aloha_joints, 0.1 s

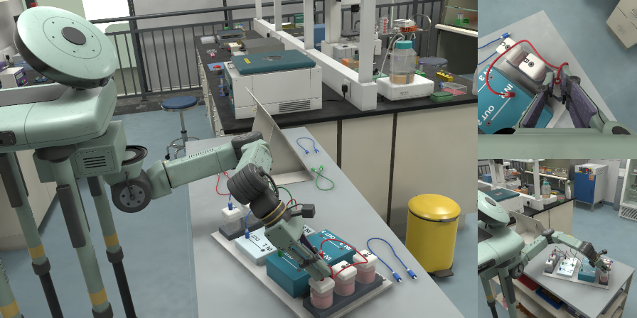R joints -10 98 76 113 115 89 -72, 661 -397 126, 55 -31 -77, -50 -87 0, 11. Torso joints 618. Base. Camera 427 -1152 750, 9 91 -41, 99 -14 -8
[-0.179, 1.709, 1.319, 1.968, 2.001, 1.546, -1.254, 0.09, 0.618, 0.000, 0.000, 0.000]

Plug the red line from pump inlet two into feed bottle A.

[-0.174, 1.711, 1.315, 1.958, 1.981, 1.554, -1.249, 0.19, 0.618, 0.000, 0.000, 0.000]
